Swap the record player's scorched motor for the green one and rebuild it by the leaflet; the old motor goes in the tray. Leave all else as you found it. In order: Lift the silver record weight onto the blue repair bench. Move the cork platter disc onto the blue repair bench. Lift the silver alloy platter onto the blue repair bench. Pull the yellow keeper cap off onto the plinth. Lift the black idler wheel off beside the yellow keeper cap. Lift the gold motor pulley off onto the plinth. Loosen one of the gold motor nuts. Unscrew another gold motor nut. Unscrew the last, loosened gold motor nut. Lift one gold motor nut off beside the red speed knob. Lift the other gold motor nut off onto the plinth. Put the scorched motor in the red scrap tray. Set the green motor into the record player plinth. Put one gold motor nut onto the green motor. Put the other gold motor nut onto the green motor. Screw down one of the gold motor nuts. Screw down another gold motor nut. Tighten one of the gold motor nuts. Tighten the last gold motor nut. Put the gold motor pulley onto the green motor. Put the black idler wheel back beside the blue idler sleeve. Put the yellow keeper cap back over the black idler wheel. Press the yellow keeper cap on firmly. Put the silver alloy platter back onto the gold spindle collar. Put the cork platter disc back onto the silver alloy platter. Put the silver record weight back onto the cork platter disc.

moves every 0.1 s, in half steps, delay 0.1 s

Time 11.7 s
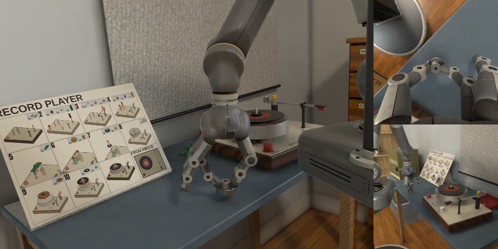C514 R515588445495600500400495504022t500477675i530595676m500522678r470596676e577439440

hold
hold
hold
hold
R499498502
hold
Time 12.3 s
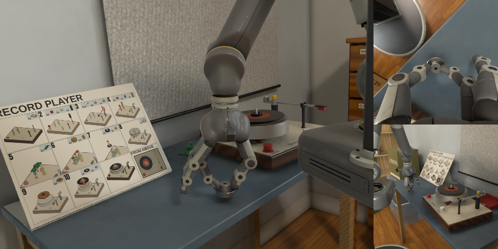C514 R514588445494600500400494504022t500477675i530595676m500522678r470596676e577439440

hold
hold
R503508497
R504518495
R501522496
R501518498t500514495m500478491
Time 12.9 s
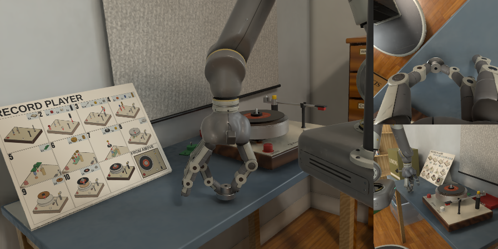C514 R515591445494600500400494504022t500477675i530595676m500522678r470596676e574440442

R500510500t500505499m500492498
R502504501t500499500m500501500
Rt500498500m500502500
Rt500496500m500502500
R502502501t500495500m500503500
R502500501t500493500i500515492m500506500r500514493
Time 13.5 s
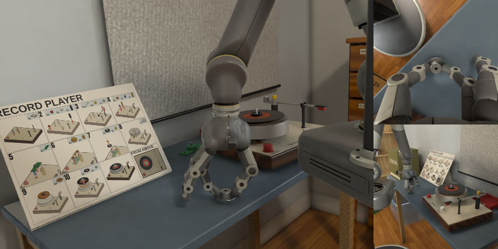C514 R515593444494600500400494504027t500474675i530595676m500524678r470596676e573441443

R500498500t500492500i500517491m500507500r500517491
R500496500t500496500i500517490r500516490
Ri500515489m500501500r500514490
Ri500513490r500512490
Ri500510492r500509493
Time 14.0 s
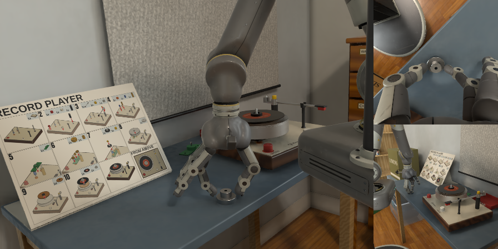C514 R515592445494600500400494504040t500468675i530619662m500530678r470619662e573441443

Rr500505496
hold
R500492500r500501499
R500482500
R501478498
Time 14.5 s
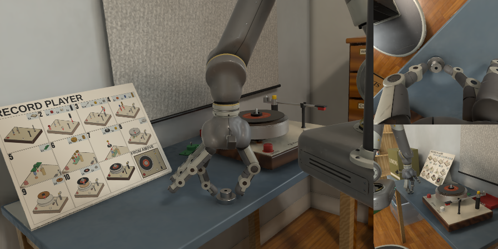C514 R515591445494600500400494504039t500468675i530625657m500530678r470624658e575440442

R501482498
R500490500
R499496502
hold
hold
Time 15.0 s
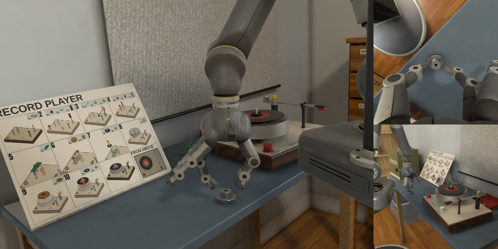C514 R515588445494600500400494504039t500468675i530625657m500530678r470623659e577439440

Rt500500501
Rt500492504m500508503
Rt500472507m500528506
Rt500453503m500544503
Rt500450497m500548497
Rt500464494m500534494
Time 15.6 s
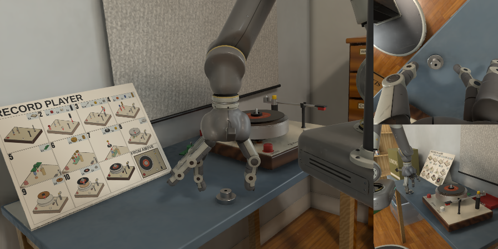C514 R515588444494600500400494504122t500427682i530625657m500572682r470623659e577439440

Rt500479494
Rm500507498
Rt500496498
R502496501t500503499m500495500
R504482508t500511499m500487500
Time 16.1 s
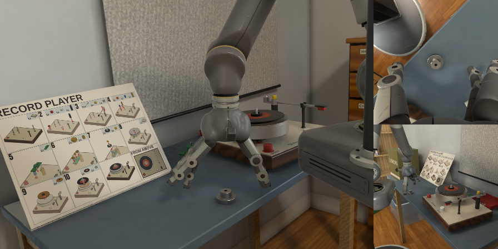C514 R515587445494600500400494504152t500409676i530625657m500589678r470623659e578439440

R507468517t500511500m500488500
R513460534t500510500m500489500
R521460550t500508500m500489500
R522468552t500507500m500489500
R521476550501500498500t500506500m500489500
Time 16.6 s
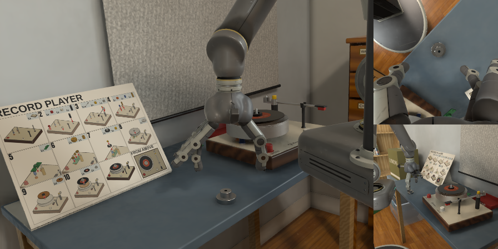C514 R519578454494600500400494504121t500424676i530625657m500569678r470623659e587436434

R522478557t500507500m500489500
R528476571t500507500m500489500
R536472585501502498500t500508499m500489500
R538470592t500509499m500488500
R539468594501500498500t500509500m500488496
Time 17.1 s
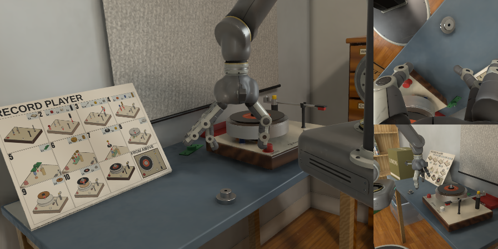C514 R528571475495600500400495505094t500435676i530625657m500552678r470623659e591436432

R538468596t500509500m500488490
R538470596t500509500m500487483
R538470596501500496500t500510499m500489486
R539470594t500509499m500497492
R539470594t500511493m500497498
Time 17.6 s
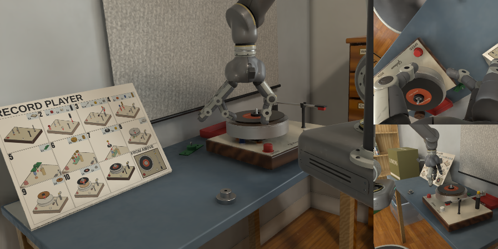C514 R538562501496600500400496504062t500448676i530625657m500533661r470623659e592436438

R538470592t500512488m500497500
R536474585t500513484m500497500
R527482567t500511490
R520490552501500498500t500503501i500499501m500494498r500500499
R517502546t500496504i500500499m500499500r500502498
